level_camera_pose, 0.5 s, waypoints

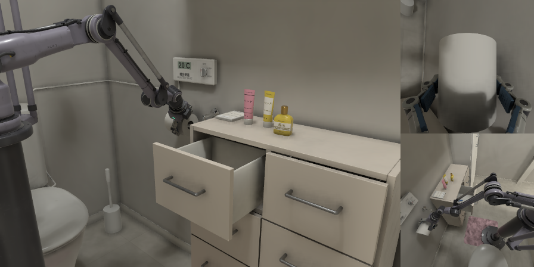R -75 358 1274, 10 68 72, 52 -66 55, 94. Camera 475, 0 30 95, 100 1 0
R481589569510568572552434555094

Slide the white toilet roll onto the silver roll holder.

R492590559510568572552434555092
